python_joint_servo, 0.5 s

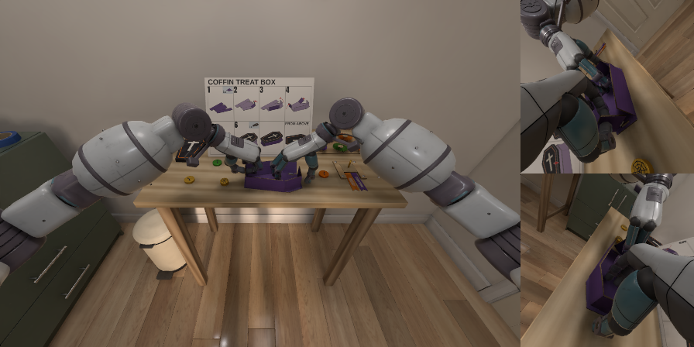R joints 92 42 -49 98 93 -79 -41, 733 -116 21, 2 3 -100, 5 100 3, 79, tips 21 9 153, 30 109 155, 6 108 154. L joints 95 41 -57 107 79 -63 -38, 754 40 37, 34 -6 -94, -3 100 -7, 0, tips 24 -43 133, 30 -61 134, 9 -56 78. Torso joints 304. Base. Head 0 40. Camera 252 0 444, 77 0 -64, 0 -100 0
right.servo_j([1.605, 0.727, -0.861, 1.718, 1.616, -1.385, -0.717])
right.gripper.move(0.079)
right.move_thumb(0.021, 0.009, 0.153)
right.move_index(0.030, 0.109, 0.155)
right.move_middle(0.006, 0.108, 0.154)
left.servo_j([1.664, 0.716, -0.991, 1.862, 1.386, -1.107, -0.671])
left.gripper.move(0.000)
left.move_thumb(0.024, -0.043, 0.133)
left.move_index(0.030, -0.061, 0.134)
left.move_middle(0.009, -0.056, 0.078)
torso.move(0.304)
base.move(0.000, 0.000, 0.000)
head.move(-0.005, 0.699)

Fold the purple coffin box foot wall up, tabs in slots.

right.servo_j([1.603, 0.719, -0.889, 1.707, 1.581, -1.393, -0.714])
right.gripper.move(0.084)
right.move_thumb(0.024, 0.007, 0.154)
right.move_index(0.029, 0.103, 0.156)
right.move_middle(0.005, 0.117, 0.156)
left.servo_j([1.652, 0.728, -1.007, 1.921, 1.263, -1.076, -0.629])
left.move_thumb(0.026, -0.053, 0.129)
left.move_index(0.030, -0.051, 0.127)
head.move(-0.007, 0.699)
